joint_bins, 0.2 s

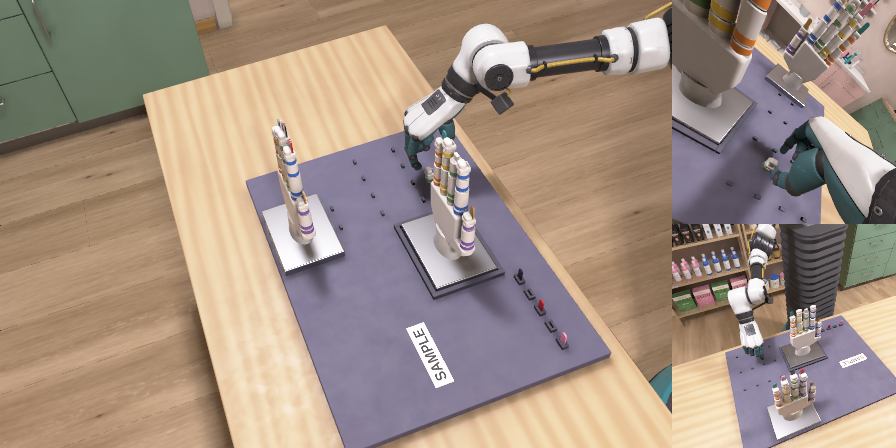R joints 29 44 51 48 -53 -19, 494 -626 907, 0 0 -100, 98 -20 0, 14, tips 15 27 124, 15 68 126, 6 43 74, -10 40 65, -21 39 60. Torso joints 451. Base. Camera 1007 100 1783, -26 -60 -76, -87 49 -9

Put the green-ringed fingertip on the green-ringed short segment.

132 125 118 127 133 123 38 128 128 128 128 128 128 128 128 128 128 128 128 128 128 128 128 128 128 128
